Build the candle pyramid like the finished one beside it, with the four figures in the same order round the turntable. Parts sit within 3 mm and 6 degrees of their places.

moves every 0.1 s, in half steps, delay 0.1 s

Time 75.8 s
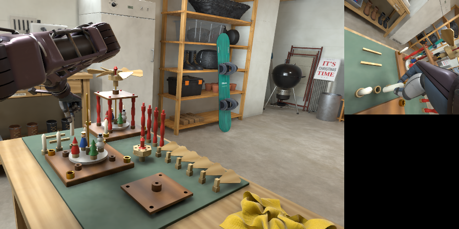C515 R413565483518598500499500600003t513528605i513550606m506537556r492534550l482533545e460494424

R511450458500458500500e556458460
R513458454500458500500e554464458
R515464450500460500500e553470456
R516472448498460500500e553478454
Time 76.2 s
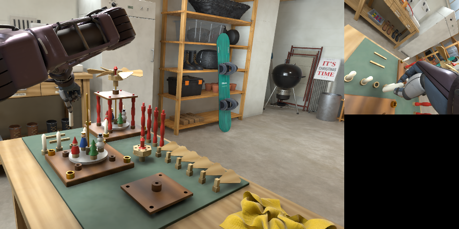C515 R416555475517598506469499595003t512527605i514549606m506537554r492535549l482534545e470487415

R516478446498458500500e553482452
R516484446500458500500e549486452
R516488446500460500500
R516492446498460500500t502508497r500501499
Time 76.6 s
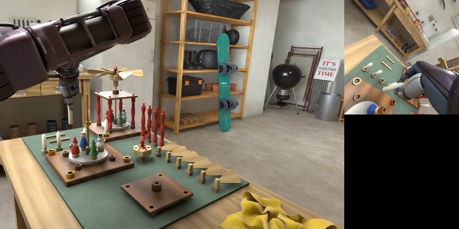C515 R420551463514598511441499580003t512527605i514549606m506537554r492535549l482534545e480484406

R516494446498458500500
R516496446500458500500
R518498444500458500500
R518502444498458500500
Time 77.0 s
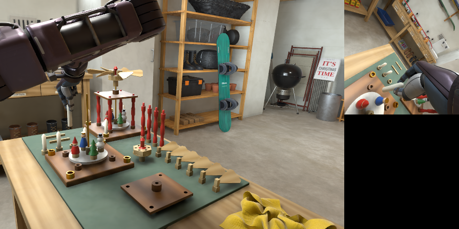C515 R423550454510598514422499563004t513527604i514549606m506537554r492536548l482534544e488483396

R516502446498458500500
R516506446500458500500
R516508446500458500500
R518512446500458498500
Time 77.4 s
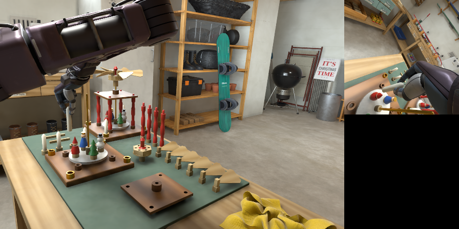C515 R426551443505598516407499538004t513527604i514549606m506537554r492536548l482534544e495488387

R518514446500458498500
R516522446500458500500
R516528448500458500500e519534470
R515536452500458500500
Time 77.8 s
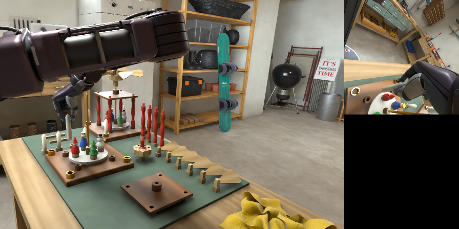C515 R431555431500598518400499506004t513527604i514549606m506537554r492536548l482534544e500495380

R513544456500458498500
R512554464500458498500
R509562473498460498500
R504558483498468500500
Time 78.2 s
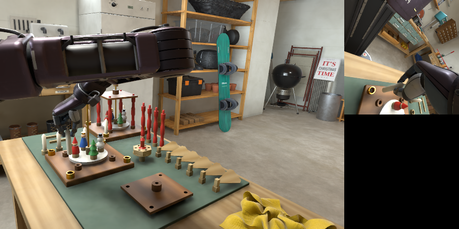C515 R433564423496598517402499481004t513527604i514549606m506537554r492536548l482534544e501503379

R501548492500476500500
R500528496e497506510
Re498496504
hold
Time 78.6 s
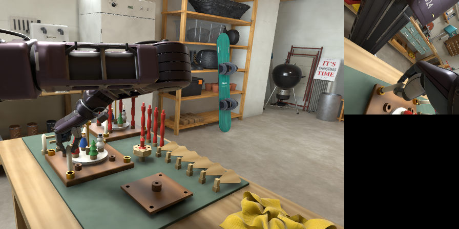C515 R434572422493599516406499467004t513527604i514549606m506537554r492536548l482534544e501506381

hold
hold
R496500500
R494502503
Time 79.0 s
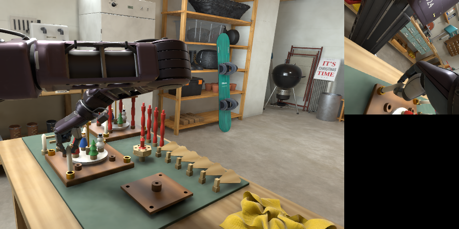C515 R433572422494599516406499467004t513527604i514549606m506537554r492536548l482534544e501506381

R494506503
R496508502
R498510500
R500510498500500502500
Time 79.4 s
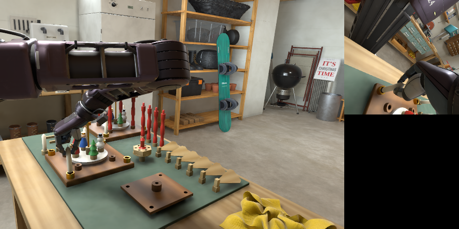C515 R433574422493599516406499467004t513527604i514549606m506537554r492536548l482534544e500507382

R500508498
hold
R498502500
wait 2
Rt502511497i501489496m500500501
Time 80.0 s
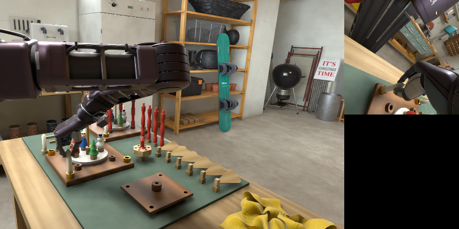C515 R433575422493598516405498467003t513527604i514549606m506537554r492536548l482534544e500508382

Rt502517494i502483493
Rt503522492i504479490m500501500l500501499
R498504500m500501499
R498510498m500500498r500501499l500501499
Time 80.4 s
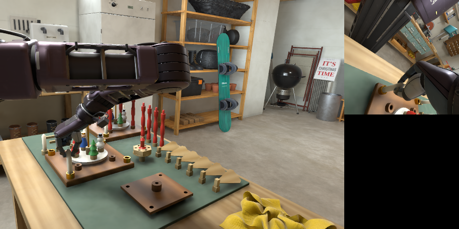C515 R433575422493598516406498467003t514528604i513548605m506538554r492536548l482535544e500508382

R498512498
R498514500
R498514500
R498514500
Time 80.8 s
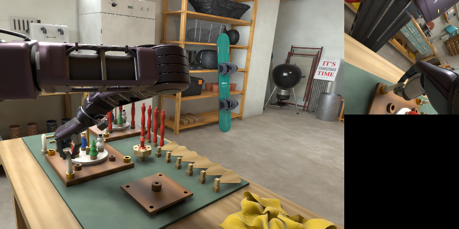C515 R433577422493598516406498467003t514528604i513548605m506537553r492536547l482535543e500509382

R498514500
R498514500
hold
R498500500
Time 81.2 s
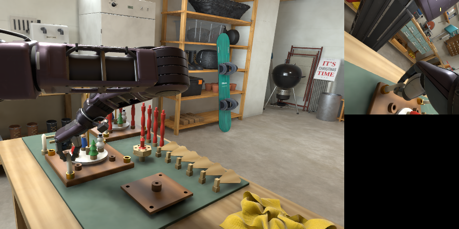C515 R433578422493598516406498467003t513528604i513548605m506537553r492536547l482535543e500510383

hold
hold
hold
hold
hold
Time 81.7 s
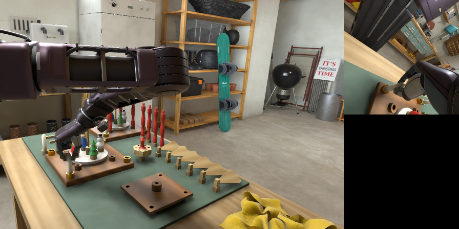C515 R433578422493598516406498467003t514528604i513548605m506537553r492536547l482535543e500509382

R498500500
hold
hold
hold
R498500500
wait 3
Rt501518494i503483493
R498500498t500507498i501493498
R498502498t500499500i500501500
R498502498t500497500i499503500
Rt500495500i499504500
Rt500494500i499507500m500499503r500500501l500500501
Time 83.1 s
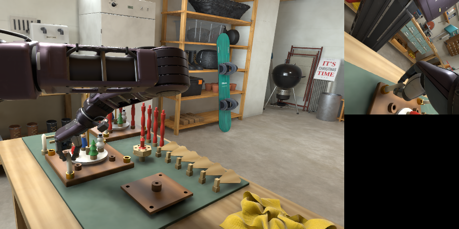C515 R433578422493598516406498467008t513524605i513551606m506537553r492536547l482535543e500510382

Rt500497500m500499506r500497503l501498503
Rr500497504l500499503
Ri500501500m500500502r500499505l500498504
Rt499501500m499500502r500500504l500499503
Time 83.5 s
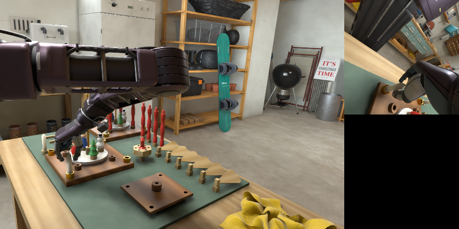C515 R433578422493598516406498467013t513521605i512557606m506536558r492534551l482534546e500510382

Rr500500503l501499503
hold
Rm500500502r500500502
hold
Rm500500502
hold
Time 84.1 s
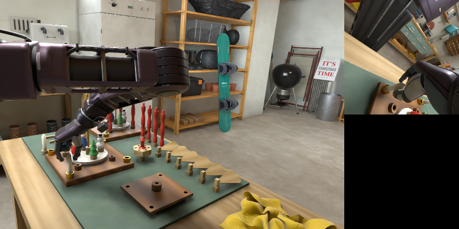C515 R433578422493598516406498467012t512522605i512557606m505536562r492534556l482533550e500510382

Rm500501501
Rm500501501
R498488500t500498500i500501500
R498466498
R496438500502500500500
R494414505506500501500
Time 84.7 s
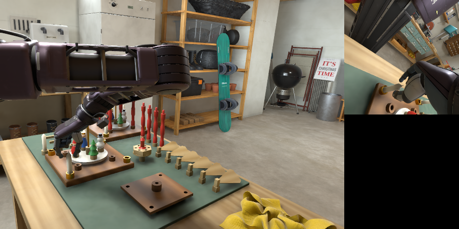C515 R433572422493598516405498467015t512520605i513558606m505537562r492534556l482533550e501507381

R490402515508500501500e501456488
R479400531508498503500e491450509
R468416554508498503500
R456440575510500503500
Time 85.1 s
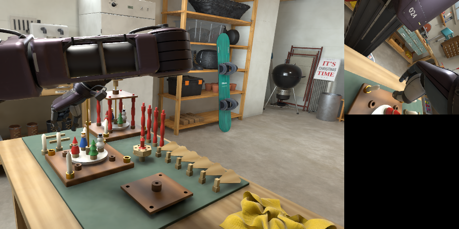C515 R430553428491597522406499467015t512520605i513558606m505537562r492534556l482533550e499498382

R450470592510500503500
R449492600511500505500
R456506606513500505500e454506576
R466510607515500504500
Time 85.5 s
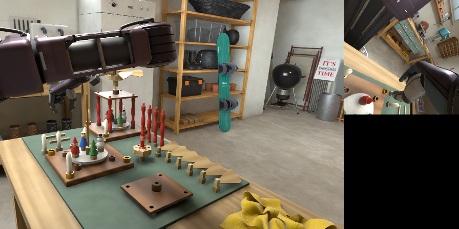C515 R420549451488595530406499466015t512520605i513558606m505537562r492534556l482533550e491497398

R478510609514500502500
R490512612512502503500
R503516612512502503500e453530552
R511522612513500505500e451534548
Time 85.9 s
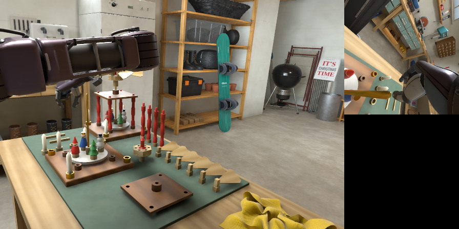C515 R418551471486592537406499467015t512520605i513558606m505537562r492534556l482533550e481502411

R515536601512500503500
R516560587512500503500
R514580567512502501500
R509586543510502501500
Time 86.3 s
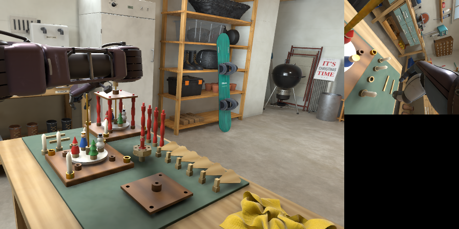C515 R421562489484589543406499466015t512520605i513558606m505537562r492534556l482533550e471513419

R504580522508500501500
R501564508506500499500e486536504
R500544502504500500500
hold
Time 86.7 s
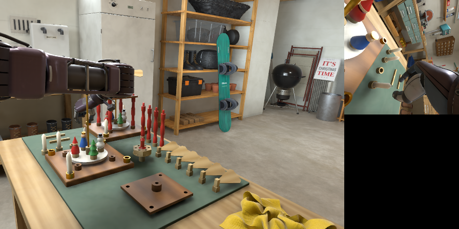C515 R422575492483587547406500466015t512520605i513558606m505537562r492534556l482533550e467521420

hold
hold
R498518498
R498534498
R498538500
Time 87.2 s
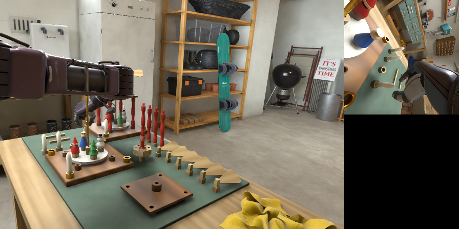C515 R422579492483587547406500466015t512520605i513558606m505537562r492534556l482533550e467524420

R498530500
R498518498
hold
hold
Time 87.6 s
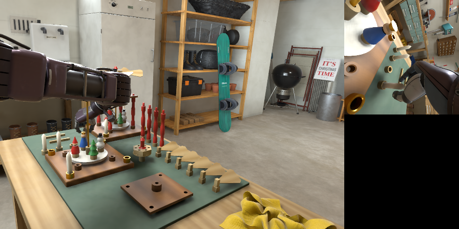C515 R422583493483587547406500466015t512520605i513558606m505537562r492534556l482533550e465527420

hold
R498498500t500506500i500493500
R496496500
Rt500506500i500492500
Rt500505500i501492500
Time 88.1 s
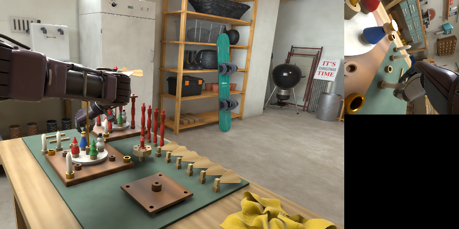C515 R422583493483587547406500466006t512525605i513552606m505537562r492534556l482533550e465527421

Rt500505500i501493500
Rt501502499i501495498
Rt501507498i501492497m500500499r500500498l500500499
Rt501509497i501492496m500500497l500500498
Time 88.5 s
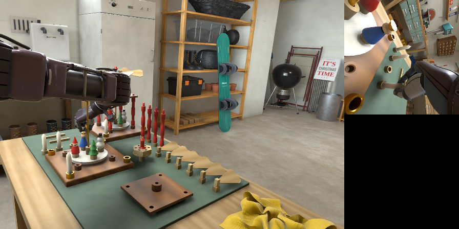C515 R422583493483587547406500466004t513526605i513548606m505537562r492534555l482533549e465527421

Rt501510497i502491497r500500497
R498488498m500500497l501500498
R498468498m500500497r500500498l501500498
R504442498502504500500
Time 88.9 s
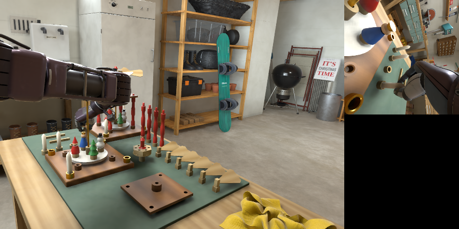C515 R422580493483587547406500466003t513527604i514549606m505537558r492534552l483533547e466525420

R511420495502506500500m500500497r500500498l500500498e535446488
R535420486500510500500
R562438477500512500500
R585466468500514500500t501508498m500500499r499501498l500501499
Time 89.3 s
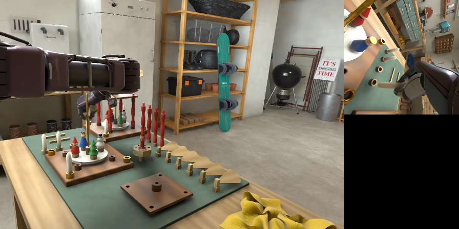C515 R431565489487586549404500474003t513527604i514549606m505537556r492534550l482533545e475516416

R594488463500514500500e564486444
R596502455498516500500
R591508448500516500500
R583510436500516498500
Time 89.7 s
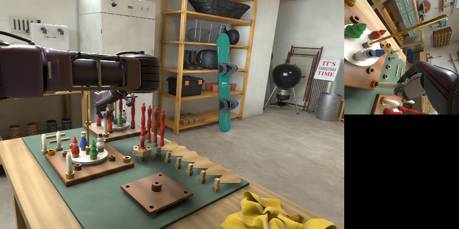C515 R448565482492586550401500483003t513527604i514548606m505537555r491535549l482534544e488514403

R574510423500516498500e560494411
R563508416500514500500e554492407
R554510411500514500500e548490404
R547512414498514500500e538498407
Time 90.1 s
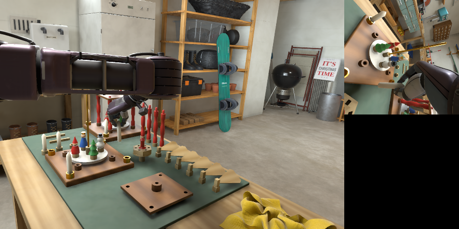C515 R462567465497586551400501494003t513527604i514548606m505537555r491535549l482534544e499513384

R538514423498512500500e527502420
R528518441498508500500
R519522458500504498500
R509520477500502498500
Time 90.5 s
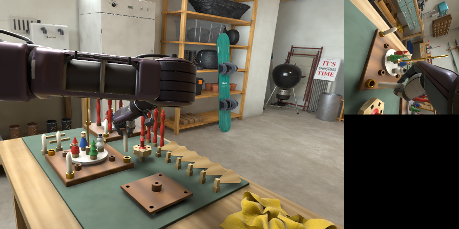C515 R469571452501586550400501501003t513527604i514548606m505537555r491535549l482534544e503514371

R503510490
hold
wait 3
R496500502
R496502504
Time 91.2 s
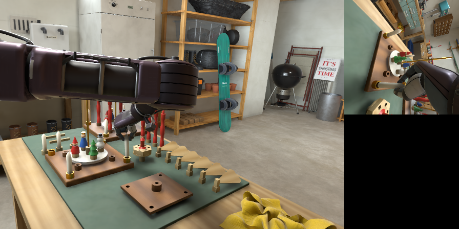C515 R469572451501586550400501501003t513527604i514548606m505537555r491535549l482534544e504514370

R498506502500500502500
R498510500
R500510500498500502500t502508498i500491497r500501499l500501500
R498508500
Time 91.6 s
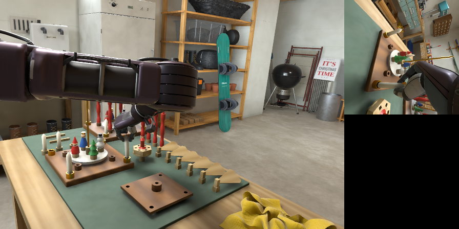C515 R469574452500587550400500501003t513527605i514548606m505537555r491535549l482534544e503515370

hold
hold
hold
hold
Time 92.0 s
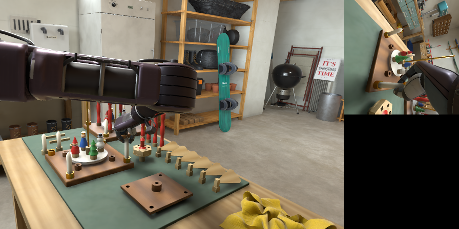C515 R469575452500587550400500501004t513527605i513548606m505537555r491535548l482535544e503516371

Rt502514495i502486495
Rt503521492i504480491
R498502500t503522491i504478490m500501499l500500499
R498506500m500501498r500501499
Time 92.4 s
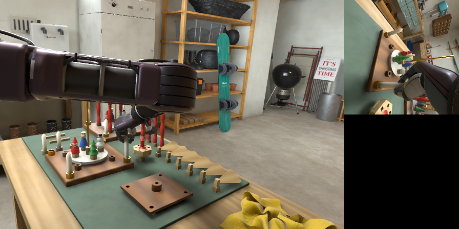C515 R469575452500587550400500501002t513528604i513548606m505537555r491535548l482535544e503516371

R498512500t503521492
R498514500
R500514500
R500516500
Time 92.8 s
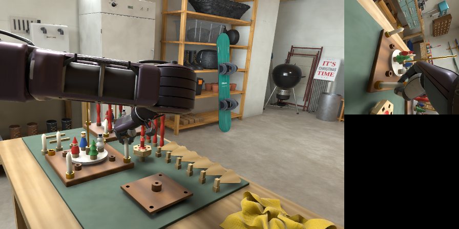C515 R469576452500587550400500501002t513528604i514548606m505538553r491536548l482535543e503516371

R500518498
R500520500
R500516500
hold
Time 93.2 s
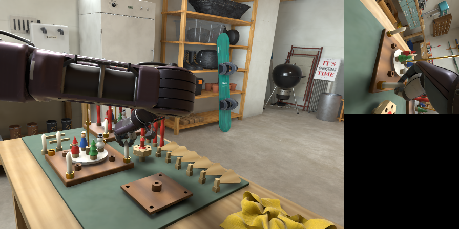C515 R469578452500587550400500501002t512528604i514548606m505538553r491536548l482535543e503518371

hold
R498500502500500500500
hold
hold
hold
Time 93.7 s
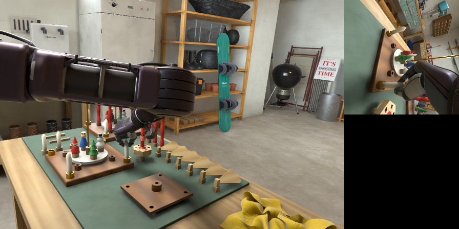C515 R469578452500586550400499501003t513528604i514548606m505538553r491536548l482535543e503517371

hold
R498500500
hold
hold
hold
R498500500
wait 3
Rt504519493i503480491r500500499
R498504500t502509498i501491497
R500510498t500499500i500501500r500500501
R500512498t500497500i501503500r500500501
Rt500496500i500504500
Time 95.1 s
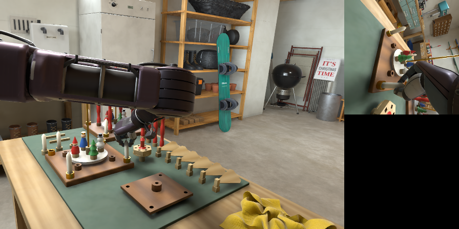C515 R469579452500586550400500501005t512526604i514549606m505538553r492536548l481535543e503518371

Rt500493500i499509499m500500502r500500501l500499502
Rt500496500i499507499m500499505l500499503
Rt500499500i499504500m500499503r500498504
Rm500499506r500499503l501499504
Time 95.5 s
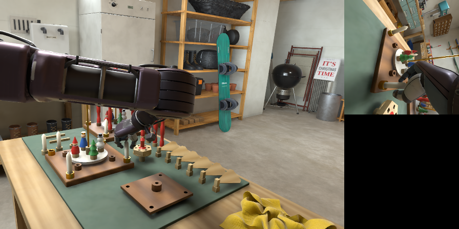C515 R470580452500587550400499501014t512521604i513557605m505537556r492536549l481534545e503518371

Rm500499504
Rr500500502l501500503
Rm500500502
Rr500500502
Rl500500501
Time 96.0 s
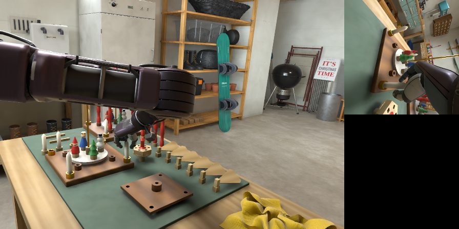C515 R470579452500586550400499501013t513522604i513557606m505536562r492535554l482533550e503518371

Rm500501502r500500501
hold
Rr500499501
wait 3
R498476500t500498500i500501500
R494450503498504500500
R483426512494516499500
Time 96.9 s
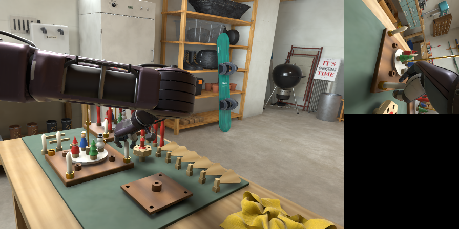C515 R470577452500587550400499501014t513521604i513558606m505537563r492534555l482533550e503516370

R470420521490530499500
R454430535488538501500m500500499
R441448545486540504500e485448550
R435468552486540504500
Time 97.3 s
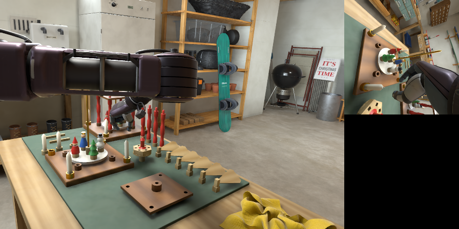C515 R462562458511590541403500525015t512520604i513558606m505537562r492534555l482533550e502507376

R433478552488540503500
R433486550489540505500
R433488546489540507500
R432490542489542507500
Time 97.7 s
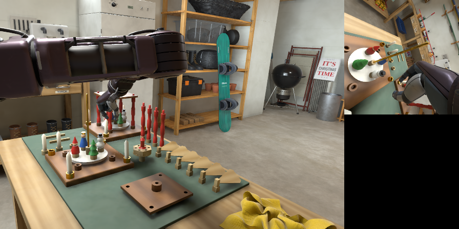C515 R451559467517593531412500547015t512520604i513558606m505537562r492534555l482533550e496499391

R432492536489542509500e455468563
R431490530491540509500
R428490524491540509500
R426490518491540509500
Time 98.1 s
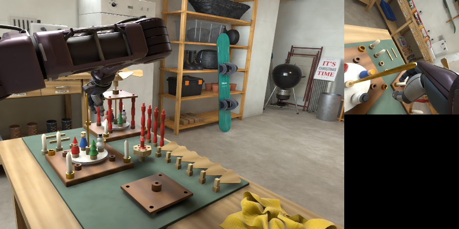C515 R436557475519597517431501572015t512520604i513558606m505537562r492534555l482533550e486494403

R425490514491540511500
R425492510493540511500
R424494507495542513500
R422502503495540513500e446500542
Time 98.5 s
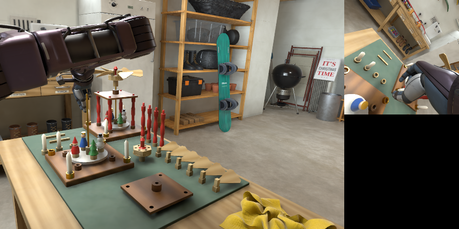C515 R421555477515599508454500589015t512520604i513558606m505537562r492534555l482533550e477494413

R424512501495540513500
R430530502495540513500
R438548501495540513500
R454566499497538512500
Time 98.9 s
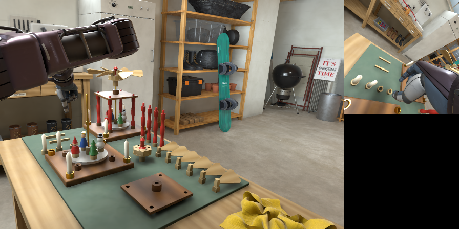C515 R407561478507600501480501598015t512520604i513558606m505537562r492534555l482533550e465498422

R470574497499536512500
R484568498501528510500e477550515
R492552499501518506500
R498528498500508502500
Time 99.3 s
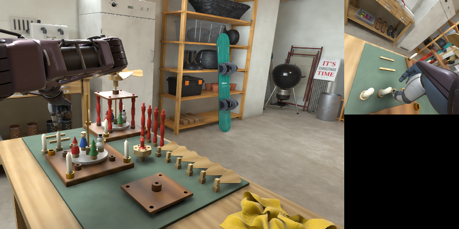C515 R402574477501600500500500600015t512520604i513558606m505537562r492534555l482533550e460508425

R500510498
hold
R498500498500500500500
hold
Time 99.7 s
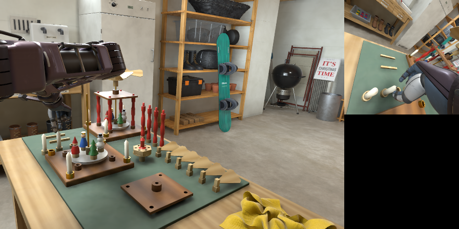C515 R403576477500600500501500600015t512520604i513558606m505537562r492534555l482533550e460509425

R498508498
R498522498
R500532498
R500532500
R498524498
